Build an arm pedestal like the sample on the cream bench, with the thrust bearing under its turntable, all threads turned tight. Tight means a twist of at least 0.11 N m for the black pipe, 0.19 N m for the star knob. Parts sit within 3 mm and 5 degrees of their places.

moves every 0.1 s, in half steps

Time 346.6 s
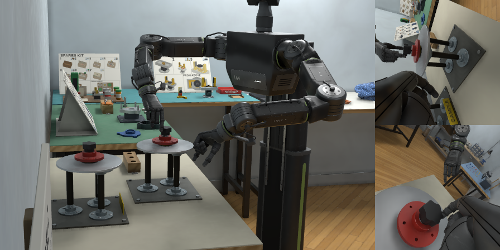C512 R474603719500600500545499411045t512502604i509584603m505537562r491534556l482532550e463539810 L512615655449582474545500411036t512494604i513428605m505463562r492466556l482467550e613568667

R504500546i502488502
R521500545i504487502
R540500538i504488502
R555502523i504492501
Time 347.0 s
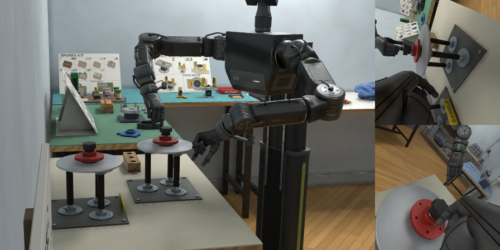C512 R476603725501600499544499410037t512502604i512567605m505537562r491534556l482532550e462538816 L511615656449582474545500411036t512494604i513428605m505463562r492466556l482467550e613568667

R553500497i503502501
R545502477i502505501
R528502464i501508500
R514502460i500512500e506498456
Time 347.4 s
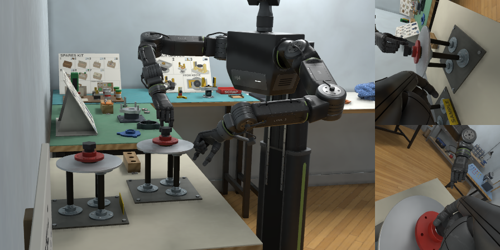C512 R483603722500600500546500411035t512503604i516565606m505537562r491534556l482532550e463537813 L512615656449582474545500411036t512494604i513428605m505463562r492466556l482467550e613568667

R496502458i500514499
R481500460i497514499
R480500472i495511498
Ri494503499
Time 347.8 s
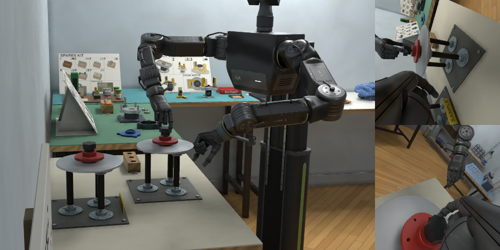C512 R481603716501600500546500411044t512502604i514581605m505537562r491534556l482532550e464538807 L512615655449582474545500411036t512494604i513428605m505463562r492466556l482467550e612568667

Ri497499500
R502498506i499495500
Ri500495501
Ri501494501
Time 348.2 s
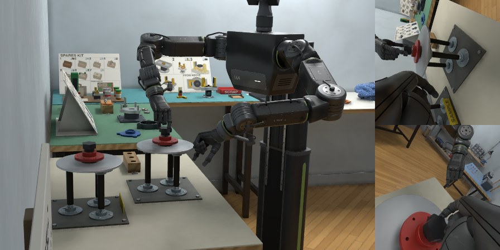C512 R481603716500600500545500411043t512502604i512580605m505537562r491534556l482532550e464538807 L512615655449582474545500411036t512494604i513428605m505463562r492466556l482467550e613568667

R492498501i501493501
R477498501
R466498508i501493501
R462498518i501492501
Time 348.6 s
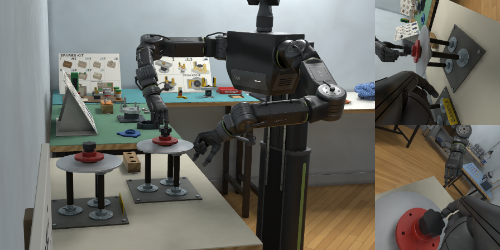C512 R477603715500600500545500411043t512502604i513580605m505537562r491534556l482532550e464539807 L512615655449582474545500411036t512494604i513428605m505463562r492466556l482467550e613568667

R467500531
R476500542i501489501
R495500550i502488501
R514498550i503488501e494490533
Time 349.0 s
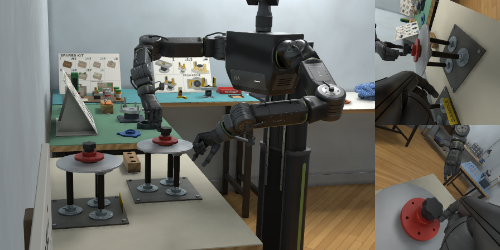C512 R473603721500600499544499410040t512502604i510573605m505537562r491534556l482532550e463540813 L511615655449582474545500411036t512494604i513428605m505463562r492466556l482467550e613568667

R534500540i504491501
R548500526i504497500
R547500504i503503500
R542502487i502507500
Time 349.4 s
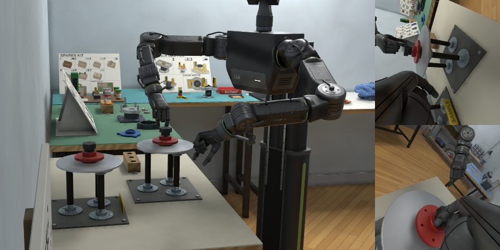C512 R480603725500600499545499411035t512503604i515564605m505537562r491534556l482532550e462537816 L512615656449582474545500411036t512494604i513428605m505463562r492466556l482467550e613568667

R532500474i500509500
R521500463i500512500
R506500458i500514500
R489500457i497514499
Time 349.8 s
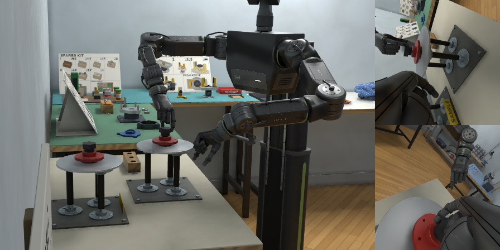C512 R483603720500600500546500411039t512503604i518573606m505537562r491534556l482532550e463537811 L512615656449582474545500411036t512494604i513428605m505463562r492466556l482467550e612568667

R472500464i495512499
R460500478i495506499
R458500498i497501500
R461498516i499496500e498502510
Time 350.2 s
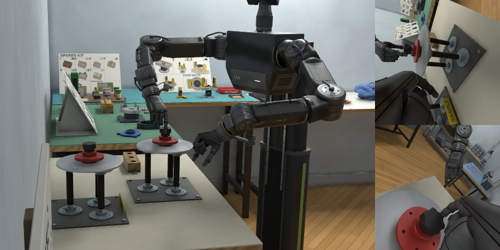C512 R476603716501600500546500411045t512502604i512583604m505537562r491534556l482532550e464540807 L512615655449582474545500411036t512494604i513428605m505463562r492466556l482467550e613568667

R472498531i500494501
R482498540i501492501
R498498546i502489502
R513500547i503488502
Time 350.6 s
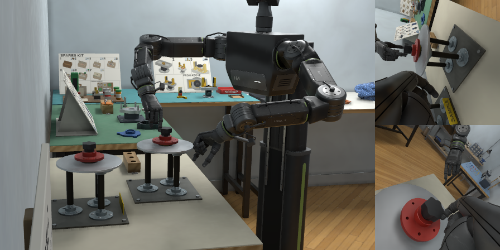C512 R473603721500600499544499410044t512502604i509581604m505537562r491534556l482532550e463539812 L511615655449582474545500411036t512494604i513428605m505463562r492466556l482467550e613568667

R531500543i504488502
R547502530i505490501
R554500510
R549500488i503504500
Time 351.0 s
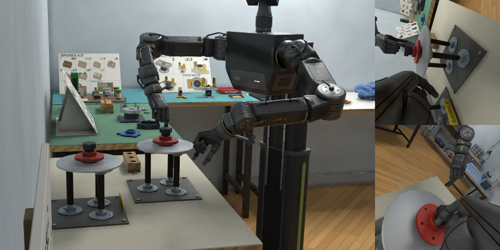C512 R480603726500600499545499411036t512502604i514566605m505537562r491534556l482532550e462538816 L512615656449582474545500411036t512494604i513428605m505463562r492466556l482467550e613568667

R535502470i501506500
R521502461i500510500
R504502457i500512500
R487500458i498513500e507504460
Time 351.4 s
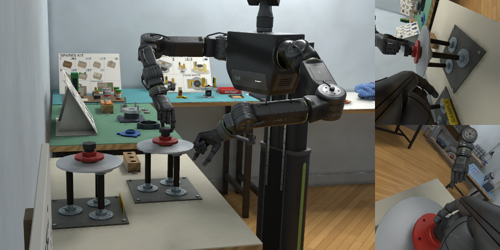C512 R483603720501600500546500411039t512503604i518572606m505537562r491534556l482532550e463538811 L512615656449582474545500411036t512494604i513428605m505463562r492466556l482467550e613568667

R472500464i496512499
R460500478i494505499
R458500498
R459498517i497498500
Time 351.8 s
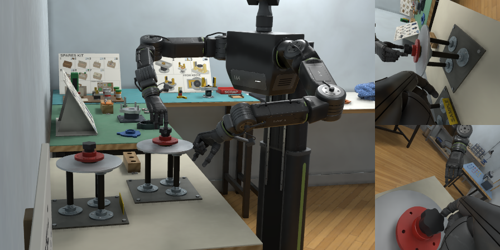C512 R477604716501600500546500411044t512502604i512582605m505537562r491534556l482532550e464540807 L512615655449582474545500411036t512494604i513428605m505463562r492466556l482467550e613568667

R470498532i499496500
R483498542i500493501
R497500545i502492501
R515500546i503490502
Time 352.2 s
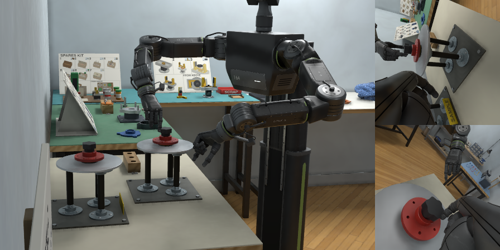C512 R473604721500600499544499410044t512502604i509581604m505537562r491534556l482532550e463540813 L511615655449582474545500411036t512494604i513428605m505463562r492466556l482467550e613568667

R532500541i504489502e497490523
R550500531i504491502
R557502511i504496501
R551500487i503504500
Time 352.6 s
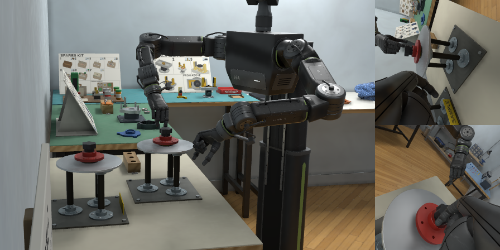C512 R479603726500600499545499411036t512503604i513566606m505537562r491534556l482532550e462538817 L512614656449582474545500411036t512494604i513428605m505463562r492466556l482467550e613568667

R537502469i502507500
R522502460i501510500
R506502456i500513500
R489500457i498515499
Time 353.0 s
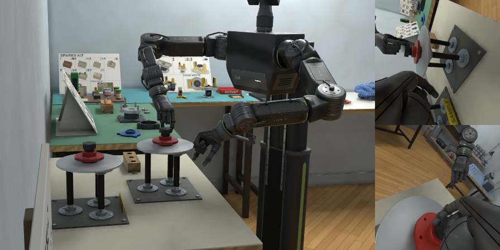C512 R483604720501600500546500411036t512503604i518567606m505537562r491534556l482532550e463538811 L512615656449582474545500411036t512494604i513428605m505463562r492466556l482467550e612568667

R485500454i496518498
R494500455i494512497
R504502464i494505498e508498462
Ri498496501
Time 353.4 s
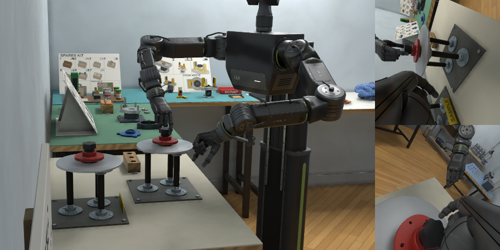C512 R482604712501600500546500411045t512502604i512583604m505537562r491534556l482532550e464540804 L511615655449582474545500411036t512494604i513428605m505463562r492466556l482467550e612568667

Ri500494501
Ri501494501
hold
hold
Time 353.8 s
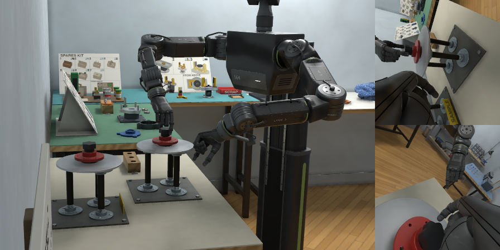C512 R482604712500600500545500411041t512502604i513576605m505537562r491534556l482532550e464539803 L512615655449582474545500411036t512494604i513428605m505463562r492466556l482467550e613568667

hold
hold
hold
R502498506
hold
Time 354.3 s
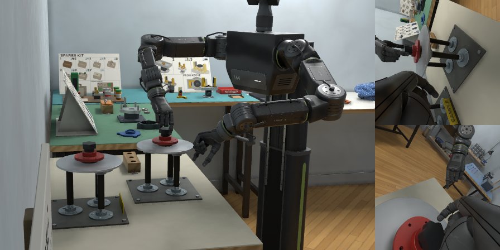C512 R482604712500600500545500411041t512502604i513576605m505537562r491534556l482532550e464539803 L512615655449582474545500411036t512494604i513428605m505463562r492466556l482467550e613568667

hold
hold
R499498503500486500500t501502500i500496500
R500498504500472500500t501504500i500494500
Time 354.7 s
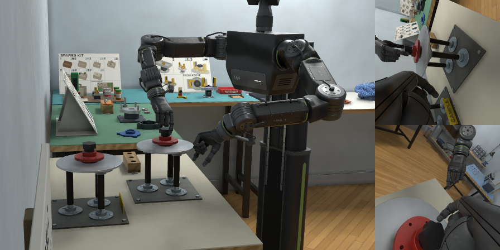C512 R482604712500600500549500413039t513503604i513574605m505537562r491534556l482532550e464539803 L512615655449582474545500411036t512494604i513428605m505463562r492466556l482467550e613568667

R500498504500460500500t500505500i500494500
R502500504500454500500t500504500i500494500
R501500502500440500500t500504500i500494500
R501498502500432500500t500504500i500495500
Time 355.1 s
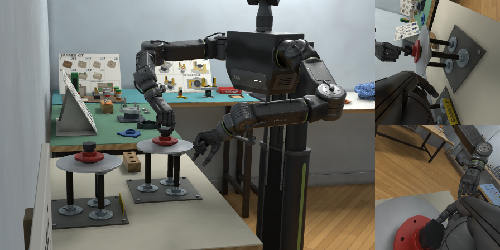C512 R482604713500600500573500432030t513509604i513566605m505537562r491534556l482532550e465545800 L512615655449582474545500411036t512494604i513428605m505463562r492466556l482467550e613568667

R501498502499446498500t500504500i500495500e515516459
Rt500505500i500500501
R502498504t500504500i500501500
Rt499500500i500499500
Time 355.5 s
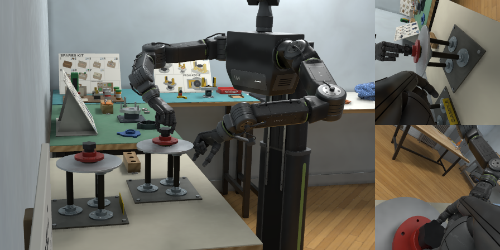C512 R482604712501600500584499446027t513512604i513566605m505537562r491534556l482532550e467547795 L512615655449582474545500411036t512494604i513428605m505463562r492466556l482467550e613568667

Rt500511499i501488498m500500499r500500499l501500499
R502500504501502502500t502522496i503477495m500500497r500500497l501500498
R502500504501512502500t503530491i504470490
R500498504500526500500m500500497l501500498
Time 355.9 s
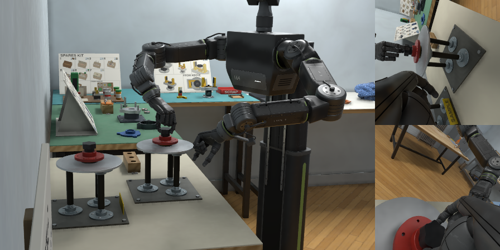C512 R482604712500600500582500443023t512514604i514563605m505537559r491534553l482533548e467546796 L512615655449582474545500411036t512494604i513428605m505463562r492466556l482467550e613568667

R500498504498538501500t504531491i503470490m500500497r500500498l501500498
R499498503498546501500t504523495i502478494r500500498
R499498503500550500500t505524494i501476493m500500497r500500498l500500498
R500498504500550500500t507527492i501473491r500500498l500500498
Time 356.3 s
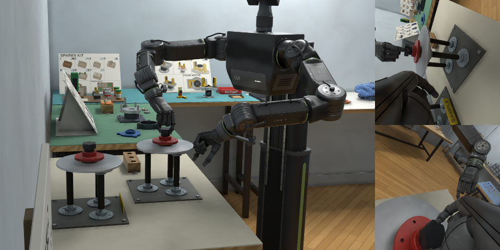C512 R482604712500600500564500423022t508515604i514563605m505537556r491534551l483533546e465544801 L512615655449582474545500411036t512494604i513428605m505463562r492466556l482467550e613568667

R499498503500552500500t510530491i502470490m500500498r500500498e493466520
R499498503498552501500m500500498r500501498l500501498
R502498504499552498500t512529491r500501498
R505498507499548498500t512529491i494470489m500501498
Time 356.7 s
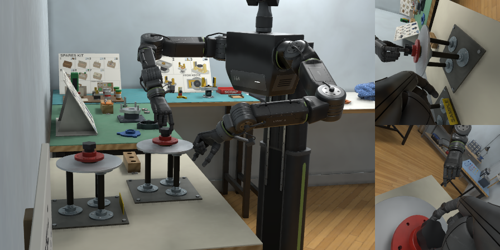C512 R482604712500600500538500407020t506516604i525561605m505537554r492535548l482534544e464538804 L512615655449582474545500411036t512494604i513428605m505463562r492466556l482467550e613568667

R506498508500534500500t515530490i493470488r500501498l500501499
hold
R502498504t519530490i497470488r500501499
R499498503500502500500t519531490i502472490l500501500
